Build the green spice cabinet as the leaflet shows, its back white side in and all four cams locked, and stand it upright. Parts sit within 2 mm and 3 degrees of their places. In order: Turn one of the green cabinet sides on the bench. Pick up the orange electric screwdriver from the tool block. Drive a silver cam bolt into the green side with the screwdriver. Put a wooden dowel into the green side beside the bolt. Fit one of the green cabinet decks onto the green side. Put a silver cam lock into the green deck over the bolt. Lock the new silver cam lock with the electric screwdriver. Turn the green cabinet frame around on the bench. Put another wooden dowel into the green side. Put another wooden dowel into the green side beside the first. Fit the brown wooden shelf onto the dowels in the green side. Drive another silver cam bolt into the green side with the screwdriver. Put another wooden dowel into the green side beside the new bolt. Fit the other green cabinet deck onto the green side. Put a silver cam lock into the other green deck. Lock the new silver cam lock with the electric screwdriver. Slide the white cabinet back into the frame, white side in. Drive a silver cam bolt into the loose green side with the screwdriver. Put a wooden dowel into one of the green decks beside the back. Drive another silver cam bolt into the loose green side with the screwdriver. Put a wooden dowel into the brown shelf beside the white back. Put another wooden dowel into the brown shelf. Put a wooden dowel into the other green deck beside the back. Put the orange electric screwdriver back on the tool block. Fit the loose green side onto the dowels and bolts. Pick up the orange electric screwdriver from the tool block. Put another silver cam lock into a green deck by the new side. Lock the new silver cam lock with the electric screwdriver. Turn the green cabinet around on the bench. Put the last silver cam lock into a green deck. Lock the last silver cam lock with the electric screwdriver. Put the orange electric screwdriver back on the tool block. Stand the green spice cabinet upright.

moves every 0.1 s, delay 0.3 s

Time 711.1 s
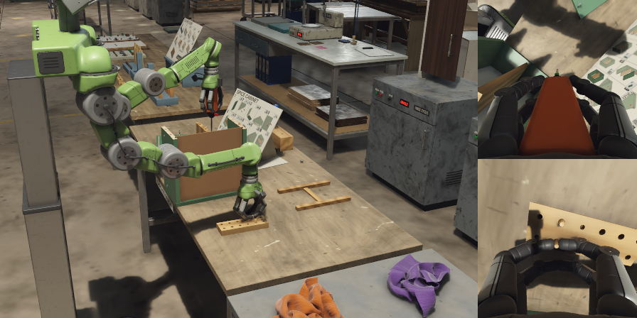C523 R506740692500600500418501443003t518490630i518509630m482505629r482494629e440667652 L467670805500600500544500590035t520524645i518473646m482476645r482526646e410629758

R499495499
R499489499
R499482498
R499477498
R499476499
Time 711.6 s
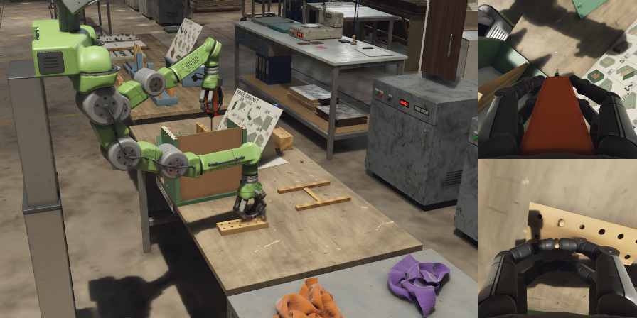C523 R506739692500600500418501443003t518491630i518509630m482505629r482495629e440667652 L467670805500600500544500590035t520524645i518473646m482476645r482526646e410629758

R500479499
R499488499
R499496498
hold
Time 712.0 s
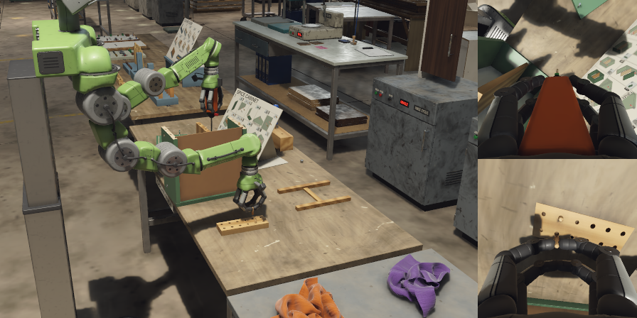C523 R506730692501600500418501443003t518491630i518509630m482505629r482495629e439665652 L467670805500600500544500590035t520524645i518473646m482476645r482526646e410629758

hold
R498493502 L493499500500499500500
R496485506 L485502502500497500500
R493474512500501500500 L474506506500494500500
